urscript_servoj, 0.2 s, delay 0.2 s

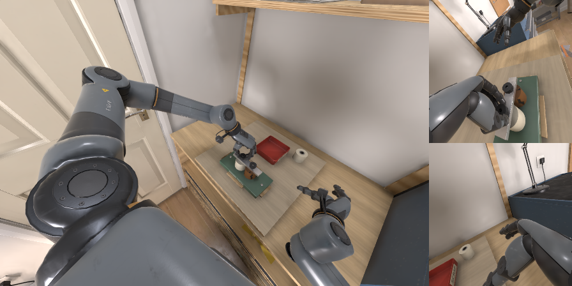R joints 3 44 -50 131 -32 -81 145, 495 -141 166, 71 39 -59, 48 -88 0, 96, tips 17 -13 122, 29 106 123, 6 107 125, -13 40 67. L joints 75 77 -98 100 -51 33 123, 515 151 130, -2 0 -100, -37 93 1, 19, tips 16 -28 124, 25 -63 124, 6 -65 124, -14 -43 56. Torso joints 675. Base. Camera 116 44 639, 57 37 -73, 55 -84 0
servoj([0.0488, 0.7658, -0.8764, 2.2931, -0.5562, -1.4085, 2.5277]) # right
rq_move(0) # right
set_thumb([0.017, -0.013, 0.122]) # right
set_index([0.029, 0.106, 0.123]) # right
set_middle([0.006, 0.107, 0.125]) # right
set_ring([-0.013, 0.040, 0.067]) # right
servoj([1.3098, 1.3365, -1.7167, 1.7400, -0.8852, 0.5720, 2.1392]) # left
rq_move(204) # left
set_thumb([0.016, -0.028, 0.124]) # left
set_index([0.025, -0.063, 0.124]) # left
set_middle([0.006, -0.065, 0.124]) # left
set_ring([-0.014, -0.043, 0.056]) # left
set_torso([0.675])
set_base([0.000, 0.000, 0.0000])

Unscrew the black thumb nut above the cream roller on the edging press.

servoj([0.0497, 0.7653, -0.8758, 2.2915, -0.5549, -1.4076, 2.5275]) # right
set_index([0.029, 0.106, 0.124]) # right
servoj([1.3073, 1.3337, -1.7132, 1.7361, -0.8849, 0.5715, 2.1265]) # left
rq_move(236) # left
set_thumb([0.016, -0.027, 0.124]) # left
set_index([0.025, -0.064, 0.124]) # left
set_middle([0.006, -0.066, 0.124]) # left
set_ring([-0.013, -0.043, 0.056]) # left
set_base([0.000, 0.000, 0.0001])
